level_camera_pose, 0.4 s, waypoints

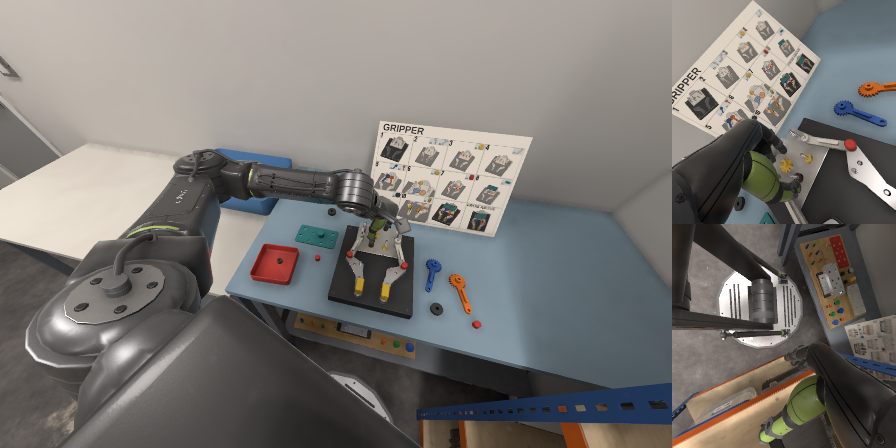R 201 669 -231, 18 76 -63, -23 65 72, 96, tips 15 -12 123, 21 106 124, 4 106 125, -13 107 122, -28 104 102. L 119 470 377, 0 100 0, -71 0 -70, 29, tips 15 -14 125, 15 -72 125, 6 -43 74, -10 -40 66, -21 -40 59. Base. Head 33 49. Camera 1425, 0 76 65, 100 0 0
R550667192518576437477565572096t500500500i500500500m500500500r500500500l500500500 L530617344500600500429500430029t500500500i500500500m500500500r500500500l500500500 B500500500 E500500

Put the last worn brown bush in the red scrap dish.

L526621345501600500407501464012t500488500i500509500
